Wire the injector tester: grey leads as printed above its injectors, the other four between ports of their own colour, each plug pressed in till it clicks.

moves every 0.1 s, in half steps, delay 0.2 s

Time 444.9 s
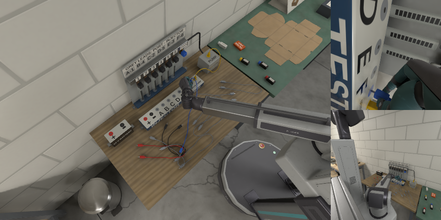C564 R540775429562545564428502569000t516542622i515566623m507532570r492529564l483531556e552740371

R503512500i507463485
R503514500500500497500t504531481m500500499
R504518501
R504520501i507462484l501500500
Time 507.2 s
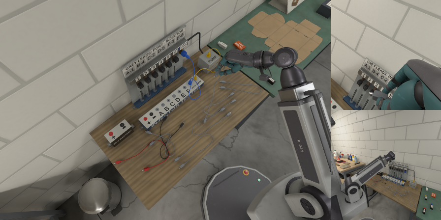C564 R557670373458591500424464554000t517543622i515566623m507533571r492529564l483531556e610646340

R443466455504494501500
R442534456492492494500
R466588480482498487500
R499612510477506483500
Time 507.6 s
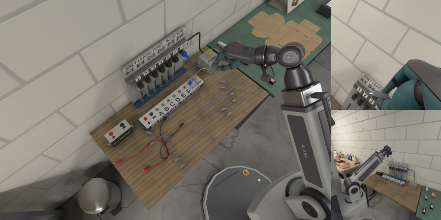C564 R548653364457590508423459549000t517543622i515566623m507533571r492529564l483531556e604633332

R527618533477512483500
R541612544477516483500
R549606550477520483500
R554604554477520483500
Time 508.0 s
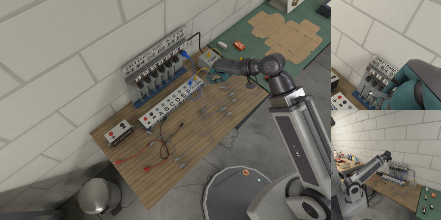C564 R549676366467594496422476558000t517543622i515566623m507533571r492529564l483531556e599645334

R557602557482522484500
R559598559484524487500
R558598558486524489500
R554600559489522489500
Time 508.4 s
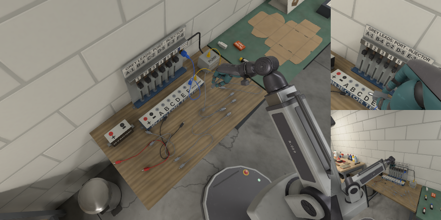C564 R560699376476596485431494572000t517543622i515566623m507533571r492529564l483531556e603658343

R537604559494520489500
R514608557499518484500
R479608549510514470500
R449604540523506455500
